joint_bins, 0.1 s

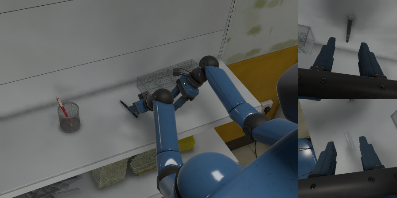R joints 0 44 55 34 -92 103, 701 -88 79, 10 56 -82, 99 -17 0, 44. L joints -20 35 67 -21 -68 32, 744 45 69, 63 11 -77, -17 99 0, 44. Torso joints 816. Camera -200 524 1205, 61 -34 -72, -43 -90 6

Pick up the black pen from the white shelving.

127 128 122 128 133 126 120 129 132 117 128 135 129 120 128
